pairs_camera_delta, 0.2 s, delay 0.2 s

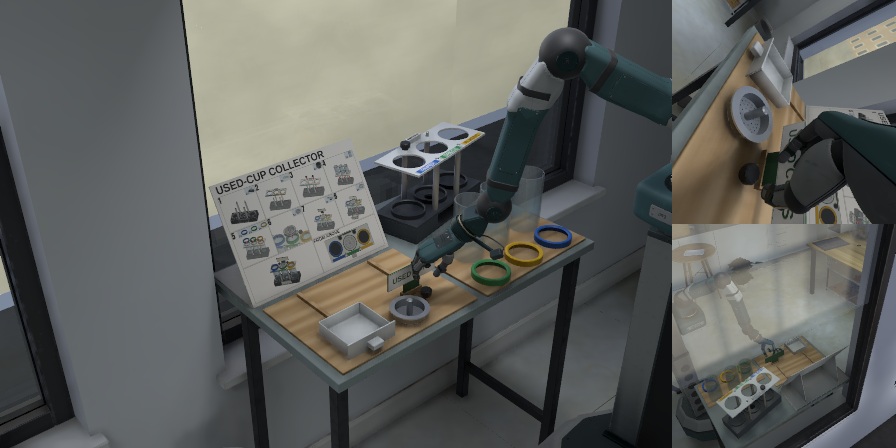R 211 116 1809, -12 63 77, -96 12 -25, 19, tips 15 23 124, 15 70 125, 6 43 75. Base. Camera 1077, -3 -87 -50

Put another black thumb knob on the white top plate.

position x=+0 y=+6 z=+3 thumb thumb_x=+0 thumb_y=+0 thumb_z=+0 index index_x=+0 index_y=-1 index_z=+0 middle middle_x=+0 middle_y=+0 middle_z=+0 | base forward=+0 left=+0 turn_left=+0.0
